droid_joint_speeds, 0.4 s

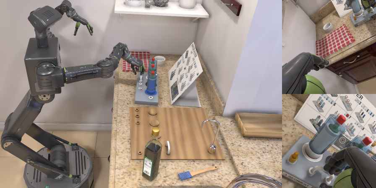R joints 90 -8 -92 61 45 -87 90, 608 84 86, 15 -4 -99, 93 -32 15, 26, tips 15 26 124, 24 68 125, 6 67 125, -10 40 66, -21 39 59. L joints 112 107 -62 131 103 -98 26, 258 404 251, 0 -1 -100, -100 0 0, 96, tips 15 12 123, 21 -106 124, 4 -106 125, -13 -107 122, -28 -104 102. Torso joints 421. Base. Camera 203 -1473 1022, 22 79 -57, 97 -22 7

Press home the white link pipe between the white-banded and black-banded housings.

[-0.04, -0.01, -0.02, -0.01, -0.03, 0.02, 0.02, 0.72, 0.000, 0.000, 0.000, 0.000, 0.000, 0.000, 0.000, 0.000, 0.000, 0.000, 0.000, 0.000, 0.000, 0.000, 0.000, 0.00, 0.00, 0.00, 0.00, 0.00, 0.00, 0.00, 0.00, 0.000, 0.000, 0.000, 0.000, 0.000, 0.000, 0.000, 0.000, 0.000, 0.000, 0.000, 0.000, 0.000, 0.000, 0.000, 0.000, 0.000, 0.000, 0.000]
